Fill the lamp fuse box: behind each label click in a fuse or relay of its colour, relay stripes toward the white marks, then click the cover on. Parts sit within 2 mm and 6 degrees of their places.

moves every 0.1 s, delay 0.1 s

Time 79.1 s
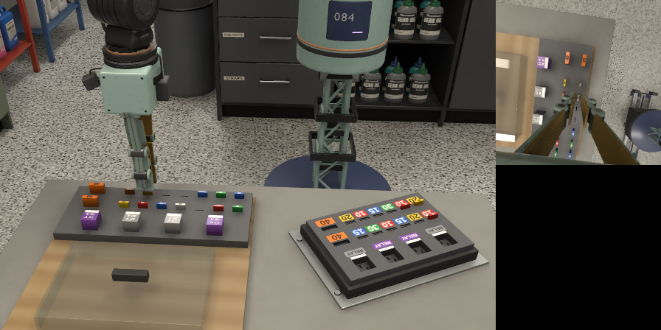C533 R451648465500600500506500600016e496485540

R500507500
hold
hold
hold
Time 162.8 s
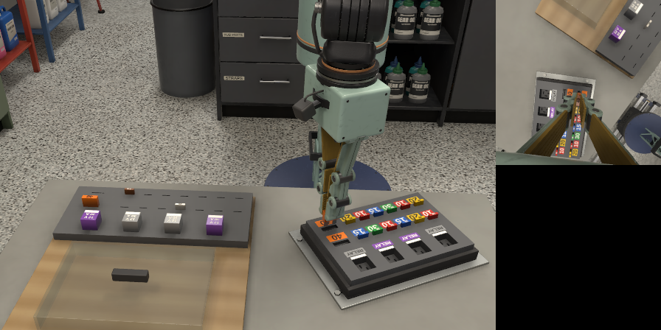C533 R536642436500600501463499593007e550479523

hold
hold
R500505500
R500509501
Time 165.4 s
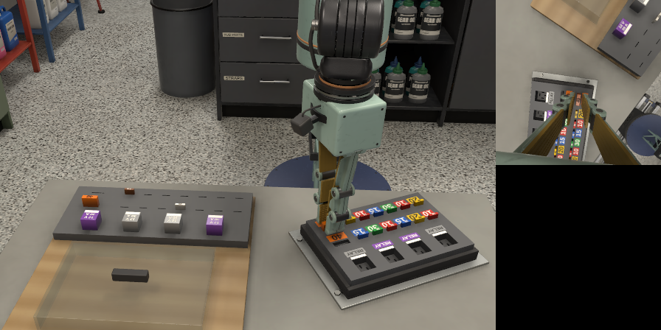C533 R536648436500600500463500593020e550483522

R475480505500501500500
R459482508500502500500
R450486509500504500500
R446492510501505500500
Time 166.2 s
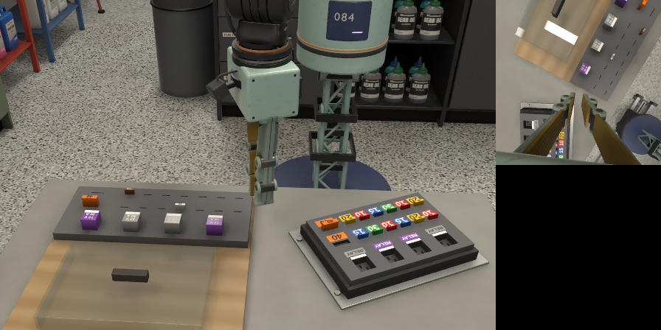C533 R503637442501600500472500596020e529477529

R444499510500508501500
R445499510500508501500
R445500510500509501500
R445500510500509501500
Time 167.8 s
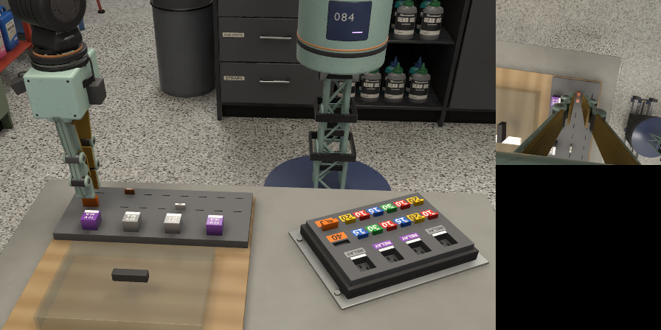C533 R425645456501600500506500600020e484504541

hold
hold
R500507499
R500514500
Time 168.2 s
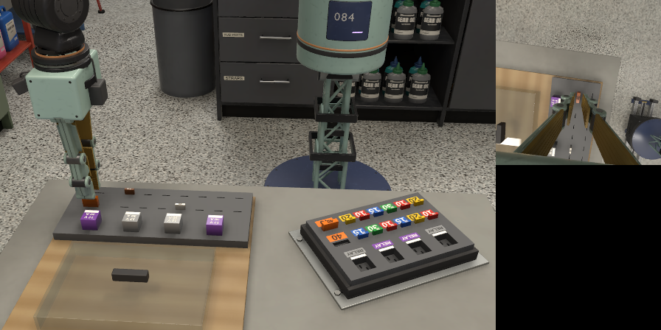C533 R425645455500600500506500600020e484504541

R500515500
R500508500
R500503500
hold
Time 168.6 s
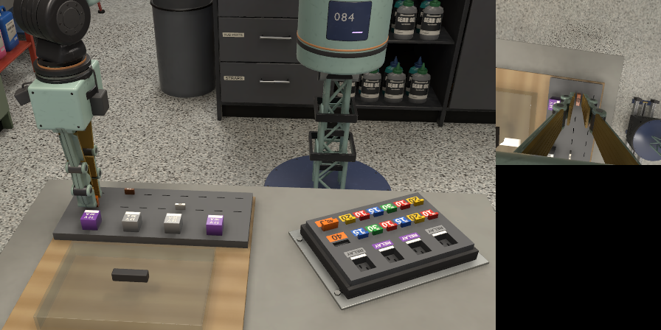C533 R425649455500600500506500600020e483507540

hold
R500500500500500500480
hold
R500500500
hold
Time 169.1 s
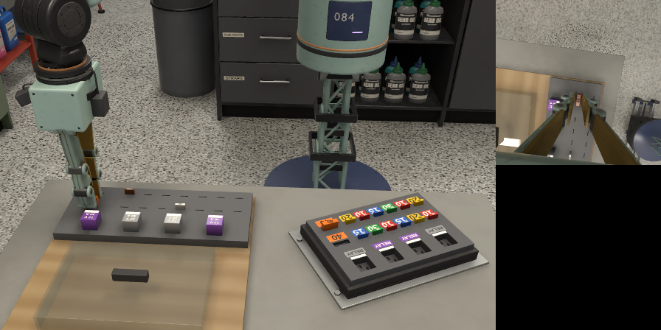C533 R425650455500600500506500600017e483508540

hold
hold
hold
hold
R500487500
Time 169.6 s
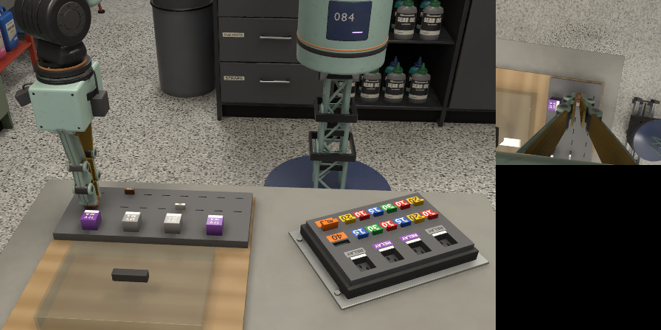C533 R425650455500600500506500600007e483507540

R503475499
R516470496
R530478492500499500500
R543484488501497500500
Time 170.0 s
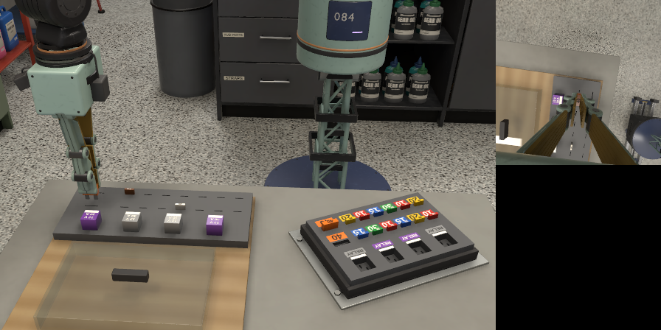C533 R429641454500600499506501600007e488497541

R549487487501496500500
R551492486501496499500
R551493486501495499500
R551494486501494499500
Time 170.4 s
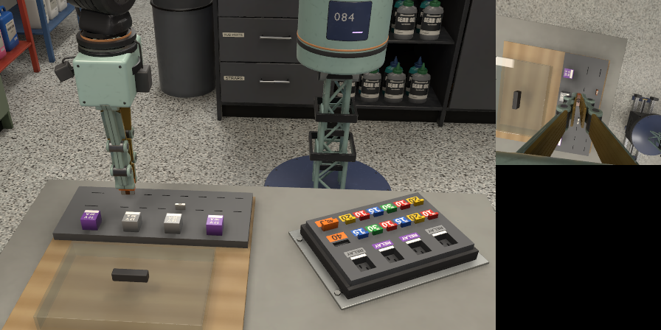C533 R448636450499600499501501600007e498489537

R552495486501493499500
R551497486500493499500
R551497486500493499500
R552498487500492498500
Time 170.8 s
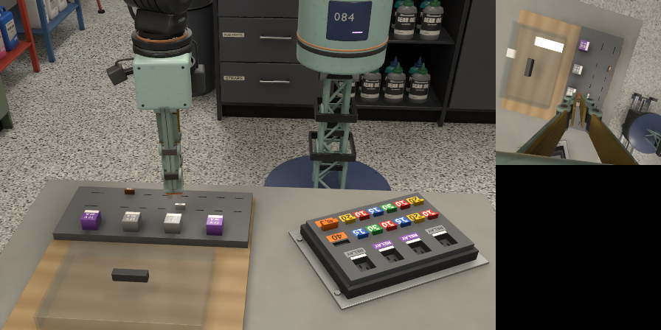C533 R470634444499600500491500600007e511483533

R552499486500492498500
R552500486500492499500
R552500486500492499500
R552501486500493499500
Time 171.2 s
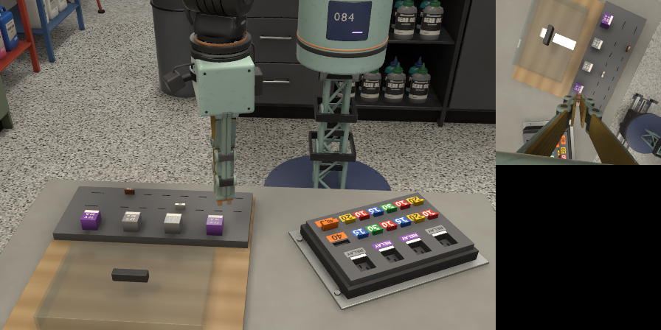C533 R493633438499600500479500598007e525480529

R551502486500494499500
R551503486500494499500
R551504486500494499500
R551507486500495499500
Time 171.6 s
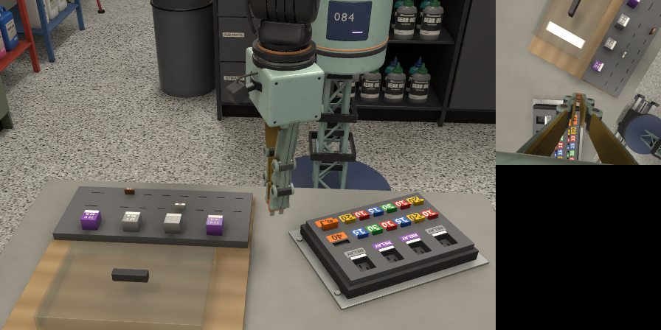C533 R515634432499600500469500595007e538480525

R548509487500496499500
R539512489
R530513492499498499500
R517512496
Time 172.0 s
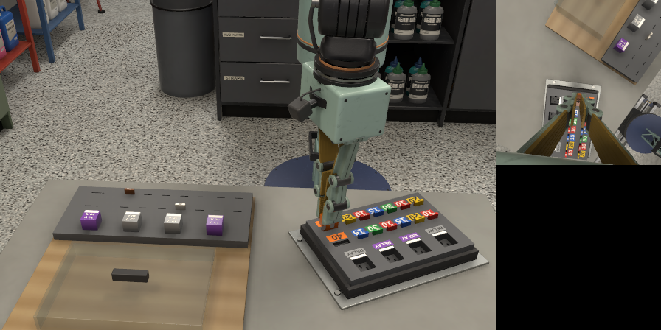C533 R535638427499600501464499593007e551485521

R507509498
R500506500
hold
hold
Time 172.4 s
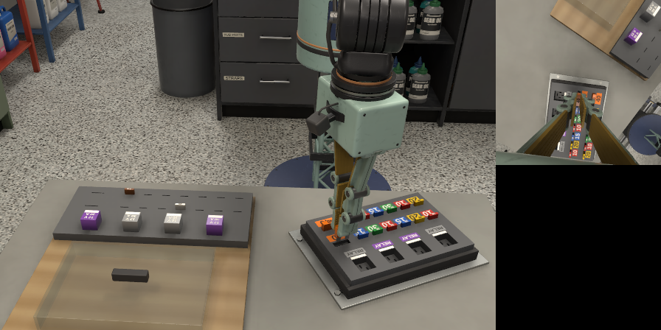C533 R540642426500600500463500593007e553487520

R500500500
hold
R500505500
R500509500
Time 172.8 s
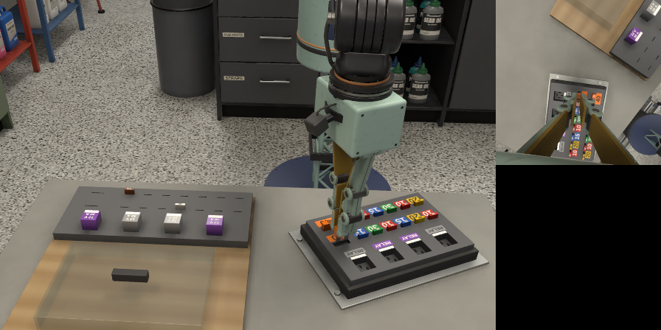C533 R540642426500600500463500593007e553487520

R500511500
R500508500
R500507499
R500509500
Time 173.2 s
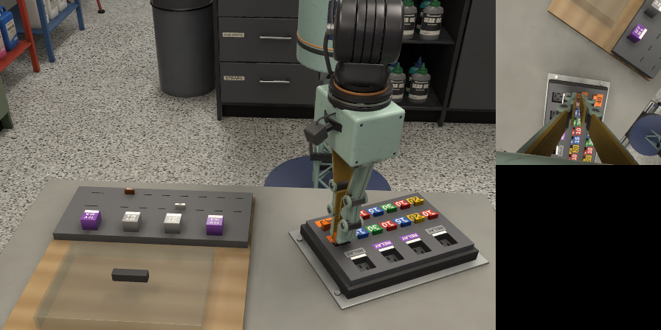C533 R540646426500600500463500593007e553490519

R500510500
R500511500
R501514500
R501516500
